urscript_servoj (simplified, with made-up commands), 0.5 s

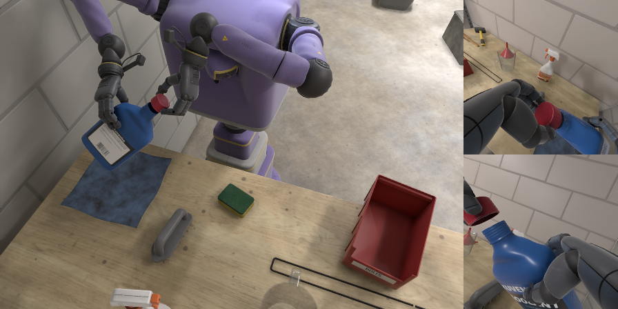R joints 139 30 -133 109 -138 28 -61, 558 -75 338, 35 43 -83, 89 11 44, 53, tips 17 6 106, 26 75 107, 7 75 107. L joints 107 25 -72 104 69 -94 151, 507 40 395, 38 -69 -62, -60 -69 40, 34, tips 17 -14 106, 26 -63 106, 7 -63 106. Torso joints 470. Camera 982 459 980, -54 -27 -80, -41 91 -3
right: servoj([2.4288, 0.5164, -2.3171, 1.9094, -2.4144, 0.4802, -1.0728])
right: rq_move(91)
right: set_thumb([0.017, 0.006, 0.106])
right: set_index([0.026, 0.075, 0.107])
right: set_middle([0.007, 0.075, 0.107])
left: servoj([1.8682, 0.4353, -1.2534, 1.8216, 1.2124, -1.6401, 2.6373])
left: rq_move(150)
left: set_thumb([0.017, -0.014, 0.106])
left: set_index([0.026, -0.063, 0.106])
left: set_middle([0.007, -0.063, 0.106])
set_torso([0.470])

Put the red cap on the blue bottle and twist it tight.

right: servoj([2.4286, 0.5156, -2.3170, 1.9084, -2.4144, 0.4802, -1.0731])
right: rq_move(138)
right: set_thumb([0.020, 0.045, 0.097])
right: set_index([0.026, 0.047, 0.099])
right: set_middle([0.007, 0.059, 0.105])
left: servoj([1.8308, 0.4520, -1.2311, 1.7865, 1.2369, -1.5777, 2.5591])
left: rq_move(196)
left: set_thumb([0.025, -0.051, 0.092])
left: set_index([0.026, -0.038, 0.095])
left: set_middle([0.007, -0.049, 0.102])
